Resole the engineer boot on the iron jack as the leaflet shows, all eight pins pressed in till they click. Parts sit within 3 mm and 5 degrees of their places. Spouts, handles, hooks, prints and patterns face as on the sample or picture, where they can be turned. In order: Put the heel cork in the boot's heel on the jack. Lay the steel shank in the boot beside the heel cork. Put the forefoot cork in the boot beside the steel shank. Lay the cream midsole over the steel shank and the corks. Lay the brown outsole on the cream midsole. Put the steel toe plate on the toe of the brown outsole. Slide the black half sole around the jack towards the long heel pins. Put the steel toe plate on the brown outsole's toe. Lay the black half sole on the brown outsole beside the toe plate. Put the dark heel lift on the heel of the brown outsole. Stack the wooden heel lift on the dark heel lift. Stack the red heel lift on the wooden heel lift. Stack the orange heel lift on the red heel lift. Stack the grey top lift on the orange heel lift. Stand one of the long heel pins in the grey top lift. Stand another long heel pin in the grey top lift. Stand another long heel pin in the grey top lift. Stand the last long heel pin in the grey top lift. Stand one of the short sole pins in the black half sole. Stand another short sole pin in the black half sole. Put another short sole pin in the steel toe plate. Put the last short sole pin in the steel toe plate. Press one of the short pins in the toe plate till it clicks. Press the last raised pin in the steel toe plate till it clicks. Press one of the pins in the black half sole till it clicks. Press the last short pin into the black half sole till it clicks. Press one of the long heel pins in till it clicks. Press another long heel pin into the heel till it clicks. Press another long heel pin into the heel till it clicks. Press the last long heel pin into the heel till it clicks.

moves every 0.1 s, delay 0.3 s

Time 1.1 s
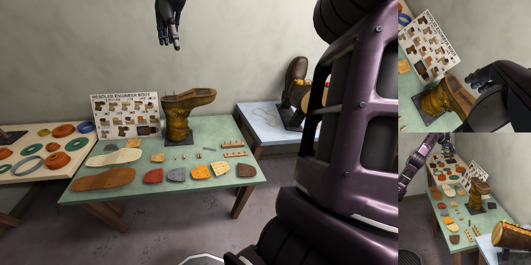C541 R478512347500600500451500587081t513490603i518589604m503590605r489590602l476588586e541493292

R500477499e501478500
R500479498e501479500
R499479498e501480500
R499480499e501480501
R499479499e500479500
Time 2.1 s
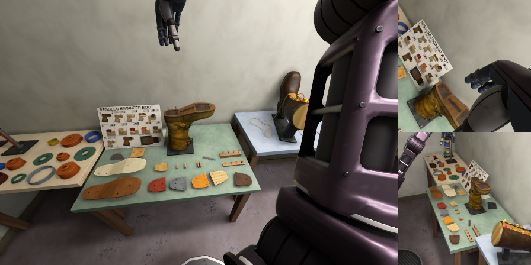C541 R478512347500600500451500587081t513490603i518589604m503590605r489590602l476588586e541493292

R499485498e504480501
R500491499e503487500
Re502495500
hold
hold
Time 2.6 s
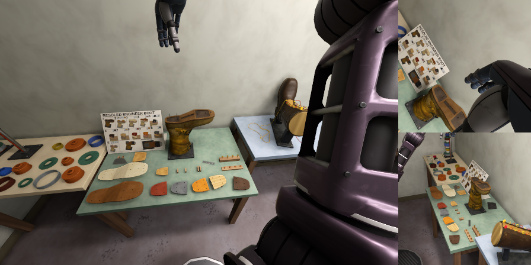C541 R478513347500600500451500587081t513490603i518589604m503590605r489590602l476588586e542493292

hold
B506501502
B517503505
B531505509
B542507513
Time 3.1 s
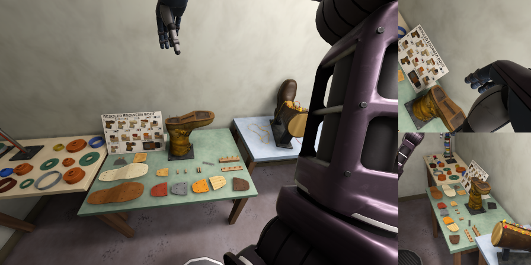C541 R478514347500600500451500587081t513490603i518589604m503590605r489590602l476588586e542493292

B551508517
R496501502 B556509518
B557510518
B554510517
B548508515
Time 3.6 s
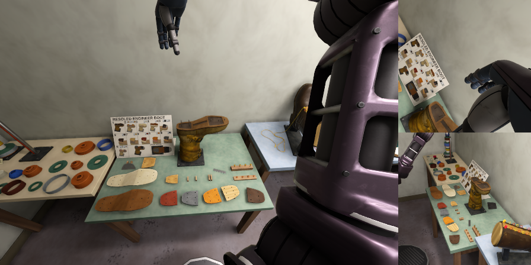C541 R477514348500600500451500587081t513490603i518589604m503590605r489590602l476588586e544493289

B538506512
B525504508
B512502504
hold
hold
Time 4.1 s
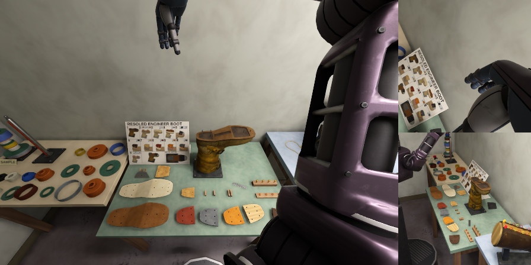C541 R478514347500600499451501587081t513490603i518589604m503590605r489590602l476588586e544493289

hold
hold
hold
hold
hold
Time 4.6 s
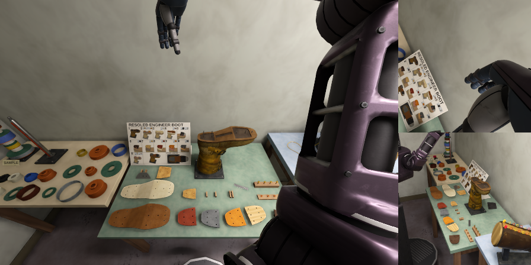C541 R478513347500600500451500587081t513490603i518589604m503590605r489590602l476588586e542493292

hold
hold
hold
R498500499
R495503498498500502500
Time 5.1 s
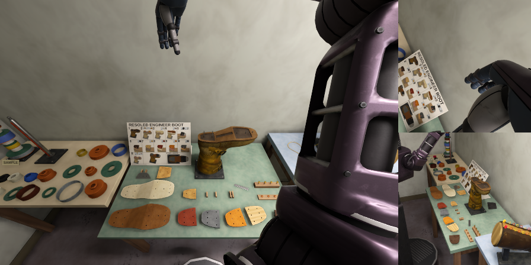C541 R478514347500600500451500587081t513490603i518589604m503590605r489590602l476588586e542493292

R488510496493501506500
R480519493487503510500
R471526490480505515500
R464532487473507519500
R459535483465511522500
R457536480457515524500
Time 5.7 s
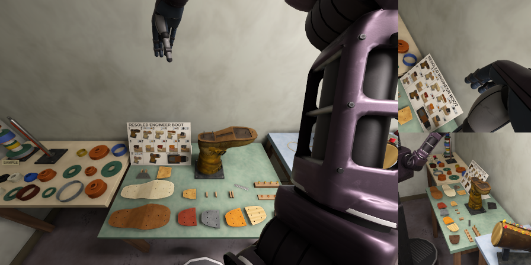C541 R471519345489599487453507588081t513490603i518589604m503590605r489590602l476588586e541495295

R456534479449520524500
R458531480440525523500
R462527486432529519500
R467527495423533515500
R474530506415536510500
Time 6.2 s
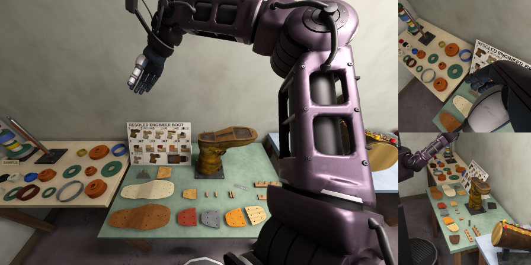C541 R449536335445554437464553577081t513490603i518589604m503590605r489590602l476588586e539507308

R483537517409536504500
R492549525404536500500
R501564529401535496500
R510578526400533493500
R518589518400532491500
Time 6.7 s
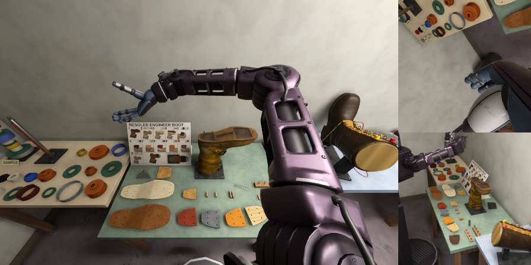C541 R434549339409463482468591473081t513490603i518589604m503590605r489590602l476588586e540531320

R526595507403531490500e521551495
R533598496410532489500
R541596487421533485500
R546589479435530480500
R548574474452523477500e523525485
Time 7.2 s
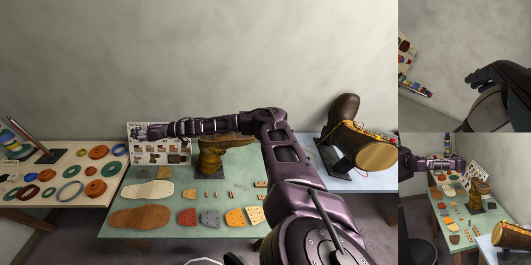C541 R443595351427533560432477431081t513490603i518589604m503590605r489590602l476588586e548559322

R546557473467515476500e520517487
R542542473477507477500e517510489
R537532475483503480500e514507491
R532523478487500483500e512505492
R527516482490499486500e509504494
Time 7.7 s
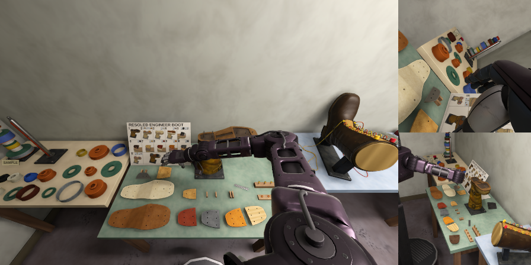C541 R468636339473594521404473499081t513490603i518589604m503590605r489590602l476588586e560575315

R520510485492498490500e507502495
R513506489495498493500e504502497
R506503494
hold
hold
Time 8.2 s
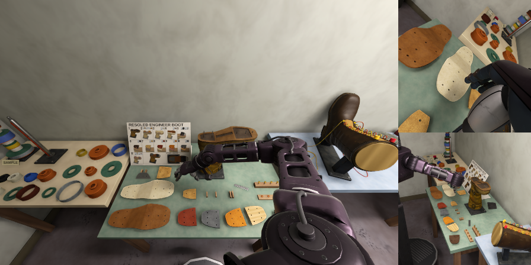C541 R483646329498600500400498502081t513490603i518589604m503590605r489590602l476588586e565578311

hold
hold
R499499499
R499499498
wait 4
Rr500496501
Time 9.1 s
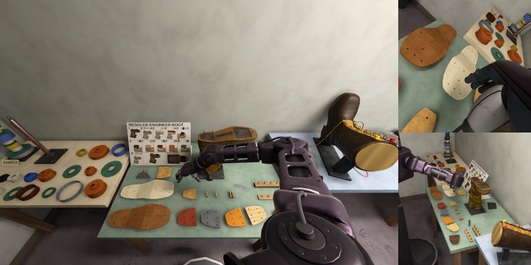C541 R484646328500600500400500501081t513490603i518589604m503590605r489590602l476588586e566578311

Ri501500500m501500500r500476499l501487505
Ri502500500r501449481l504461502
Rm502500500r502450459l506447481
Rr503470456l504459462
Rl503483464
Rl501498482
Rr500501497
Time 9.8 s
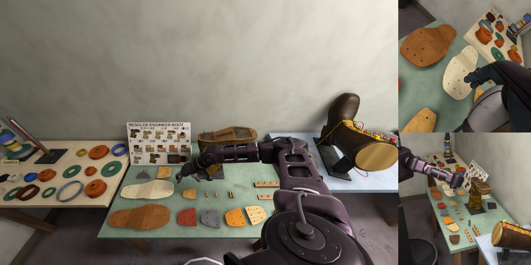C541 R484647328500600500400500501081t513490603i520589604m505590605r491536575l481540580e566578311

R499503499t500502501i500497501m500499500r500500498l500501497
R499510499t500507502i500495502m500496501r500500498l500501497
R499520499t500502501i500498501m500499500r500500499
R499530499i500501500m500499500
R500536500
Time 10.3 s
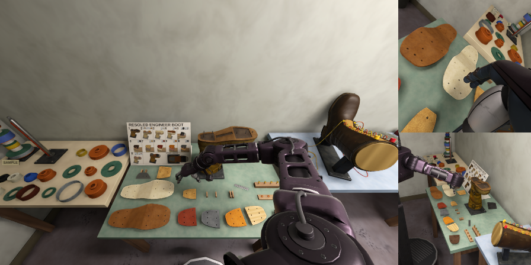C541 R484647328500600500400500501081t513490604i520588605m505589605r492534556l482533551e566579311

R500537499
R500533499500500500500t500499500
R499524499
R499515499
hold
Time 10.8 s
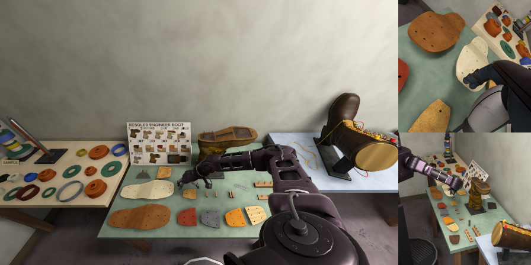C541 R484664328500600499400500501081t513492604i520587605m505588605r492534555l482533550e561586310

R500501499
hold
hold
R499509500
R499519501
R498525502501500499500
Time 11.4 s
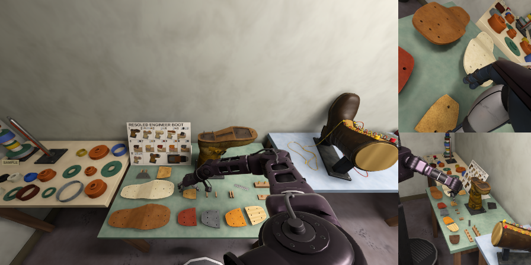C541 R484669328500600499400500501081t513491604i520587605m505588605r492534555l482533550e559590309

R498525502
R499520500
R499513500
hold
hold
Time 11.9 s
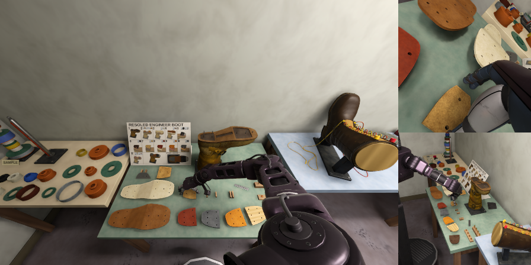C541 R483680329500600500400500501081t513491604i520587605m505588605r492534555l482533550e554596308

R500500499
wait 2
Rt500512501i500489501m500489500
hold
Ri500490500m500489500
Rt500499501i500504500m500501500
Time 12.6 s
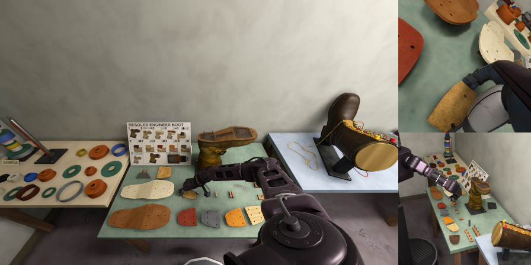C541 R483682329500600500400500501081t513491604i520587605m505588605r492534555l482533550e553598307

Rt500501501i500502500m500500499r500500499l500500499
Rt500504501i500499501m500498500r500500497l501500498
Rt500506501i500496500m500496500
Rm500496500l501500498
Rm500496500r500500498l500500498
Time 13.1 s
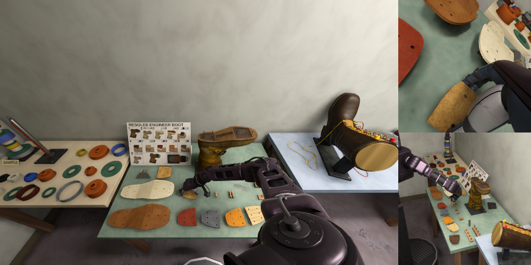C541 R483682329500600500400500501071t513497605i520582606m505580605r492534555l482533550e553598307

Rt500505501i500497500m500496500r500500498
Rt500506501m500496500r500500498l500500498
R499499499m500496500r500500498
R499497499r500500498l500501498
R500495499r500501498
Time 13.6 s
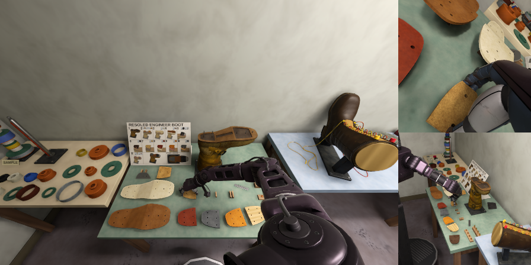C541 R483682329500600500400500501068t513498606i520579606m505578605r492534551l482533547e553598307

R500488499l500501498e504490505
R500480500r500501499
R500466500
R502454500
R505445502t499506501r500501499l500501499
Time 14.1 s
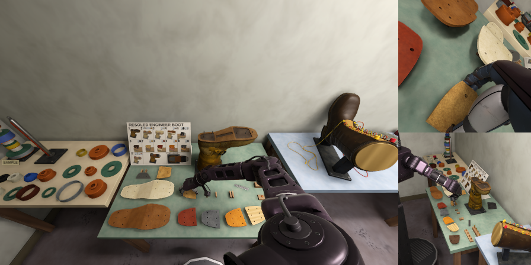C541 R484680329500600500400500501067t513499606i520579606m505578605r492534548l482534544e554596308

R507443503
R509442504
R510442504
R511443506
R512444508500500499500e516471498
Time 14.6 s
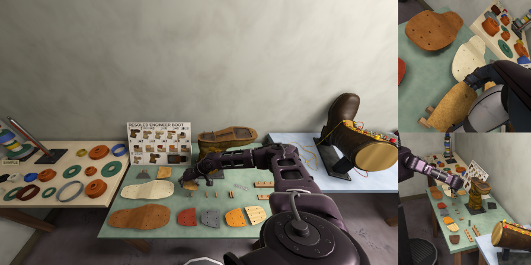C541 R485657330500600501400500501067t512498606i520579606m505578605r492535547l482535543e563583310

R513444510
R513444513
R514446516
R515449521t501506501r499501500
R516453528
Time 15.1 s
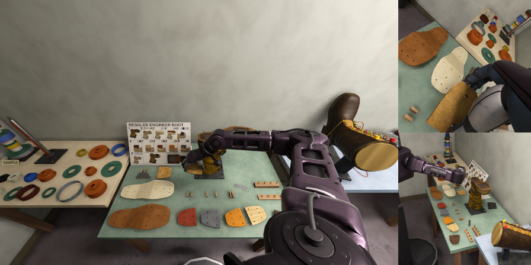C541 R492627334501600501400501501067t512498606i520579606m505578605r492536547l482535543e573568309

R516458534
R516467542
R515478548500500500500
R514493550
R512505546500500500500
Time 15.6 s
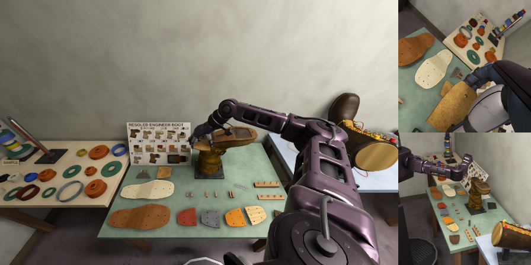C541 R500602347501600500400501501067t513499606i520579606m505578605r491536547l481535543e575561309

R507513532
R503514518
R501510507
hold
R500500499
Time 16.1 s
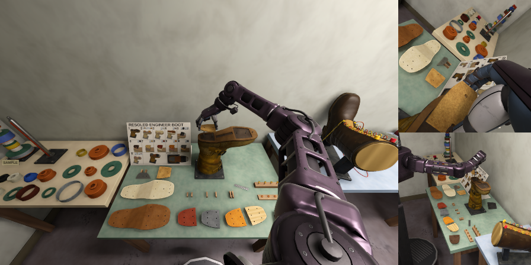C541 R507599369500600499400500500067t513499606i520579606m505578605r491536547l481535543e564561315

hold
hold
R498507498e500498501
R498516498499500499500e498502501
R498521498
R499521498
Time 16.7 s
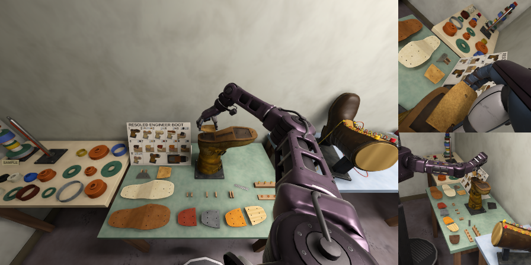C541 R508601371501600500400501501067t513499606i520579606m505578605r491536547l481535543e562562316

R499516499
R500511499
R499505499
hold
hold
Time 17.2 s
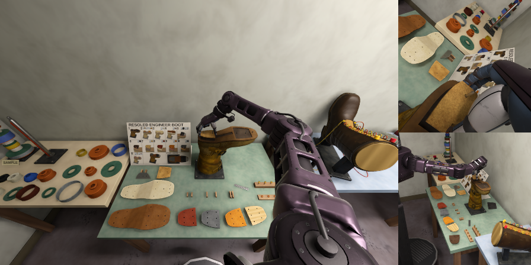C541 R507611371501600499400501501067t513499606i520579606m505578605r491536547l481535543e562565316

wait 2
Rt500504501m500497500
Rt500501500i500499500m500499500
Rt500499500i500501500m500501500
Rt500498499i500503500m500503500
hold
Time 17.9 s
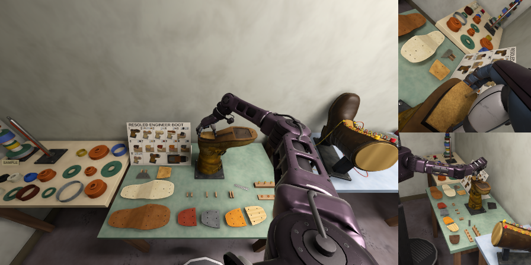C541 R507612371501600499400501501068t513498606i520579606m505578605r491536547l481535543e561566316

Rt500499500i500502500
Ri500503500m500505500r500500501l500500501
Rr500498505l501498503
R500500498t500499500i500502500r500499503l500499503
Ri500501500r500498505l501498505
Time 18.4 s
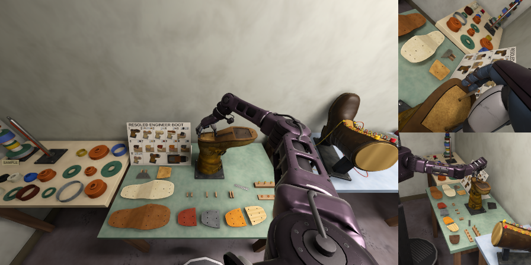C541 R507612371501600499400501501073t513495605i520582606m505581605r491536547l481535543e561565316

R500498499t500498500r500499504l500499503
R500491499l500500502
R499484499l500500501
R499477499r500500501l500500501
R500473498r500500501l501499502
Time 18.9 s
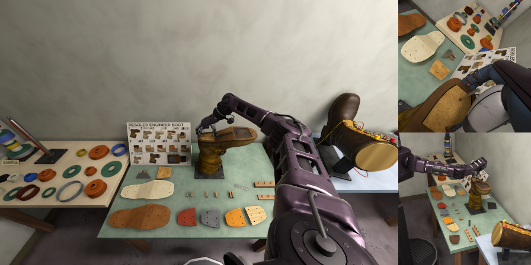C541 R507612371501600499400501501079t513494605i520585606m505585605r491534553l482533548e562565316

R500476498l501500501
R499482499l501500501e499490502
R499490499e499492502
hold
hold
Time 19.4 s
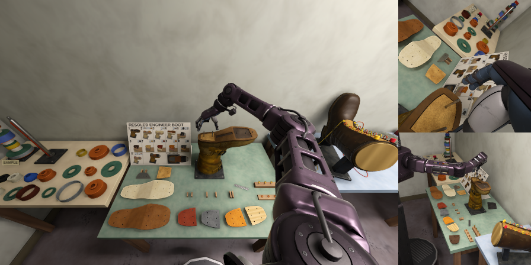C541 R507601371501600499400501501079t513493604i520585606m505585605r491534555l482533550e562562317

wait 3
Rt500499500i499501500m499495500
Rt500498500i497502499m499476495
Rt500497499i494503498m499457477
Rt500497499i494504498m500460463
Rm501476467
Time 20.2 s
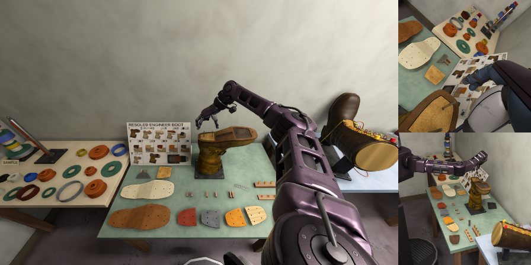C541 R507599371501600499400501501078t513493604i520585606m505582605r491534555l482533550e562560317

Rm501492481
hold
Rm500499495
Rm500500496
hold
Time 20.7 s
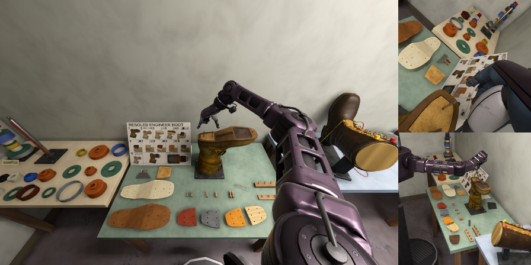C541 R507599371501600499400501501059t513490603i513586605m505537567r491534555l482533550e562560317

hold
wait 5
R501493488500504500500t500507500i500494499
R504487477500508500500t500513497i500487492
R510487463501512500500t500516490i500487490
R514493454501516500500t500514487i500489487
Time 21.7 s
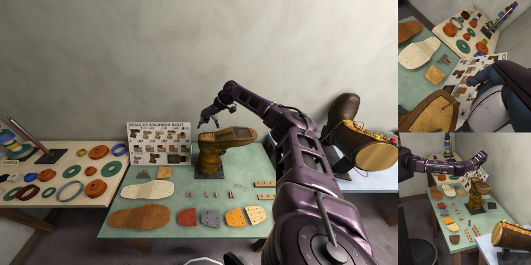C541 R507599371501600499400501501059t513490603i513586605m505537562r491534555l482533550e562560317

R518502453500519501500t500511490i500491493
R520511458500520501500t501511495i501490497
R521518465500520500500i500496500
R520522471500520500500t500504499i500497499m500500499r500500499l500500499
R520525477500520500500i500496499m501500500r501500500l500500501
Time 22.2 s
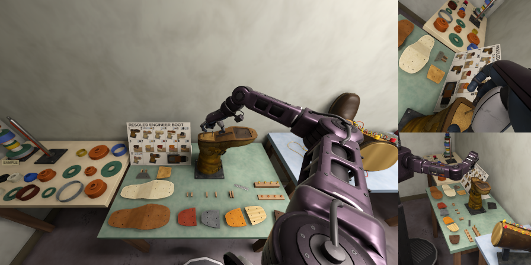C541 R513596354501600500403501524030t513510592i513568592m505537562r491534555l482533550e581557304

R520527481500520500500t500501500m500500501l500500501
R519528484500520500500m500500501r500500501l500500501
R518529486500520500500i500499500
R518530489500520500500t500502499i500497499m500500499r499500499l500500499
R517530492501520500500t500502500i500500501r499500500
